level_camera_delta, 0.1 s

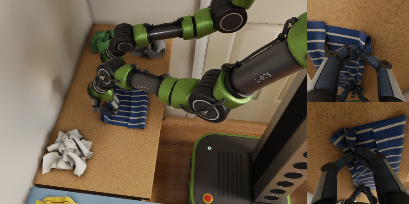R -163 920 749, 10 99 -2, 98 -10 -17, 0, tips 0 -14 144, 12 0 145, -12 1 145. L -192 921 601, 11 99 -2, -98 11 14, 0, tips 0 7 142, 12 -6 144, -12 -6 144. Base. Camera 1697, -2 82 57, 100 3 0

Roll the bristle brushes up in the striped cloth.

R500499500500500500500t500522488i500482489m500483490 L499498500t500483490i500514493m500514493 B500500500
